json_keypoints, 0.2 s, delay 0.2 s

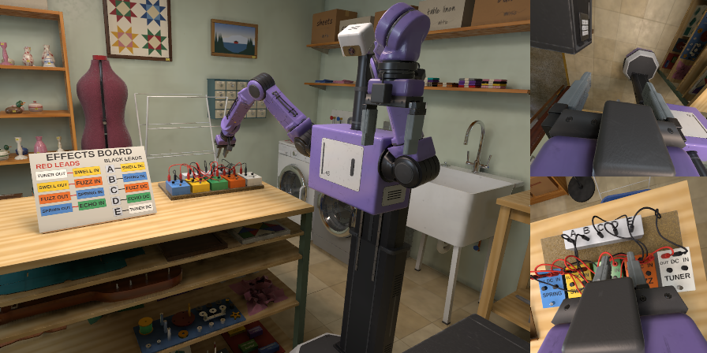R 207 -800 1039, -2 -57 -82, -100 4 0, 31. L 383 394 1304, 0 0 -100, 0 -100 0, 94. Base. Camera 947 855 1413, -50 -82 -26, -86 51 3
{"right": {"points": [209.6, -731.1, 1137.4, 233.0, -801.0, 1039.3, 181.9, -799.2, 1039.2]}, "left": {"points": [383.4, 393.9, 1423.5, 383.3, 336.9, 1303.5, 383.3, 450.9, 1303.5]}, "base": [0.0, 0.0, 0.000]}

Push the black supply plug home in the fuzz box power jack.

{"right": {"points": [217.2, -717.0, 1144.8, 243.6, -787.0, 1046.7, 186.6, -785.0, 1046.5]}, "left": {"points": [383.3, 393.9, 1423.5, 383.3, 337.0, 1303.5, 383.2, 451.0, 1303.5]}, "base": [-0.1, 0.0, 0.000]}
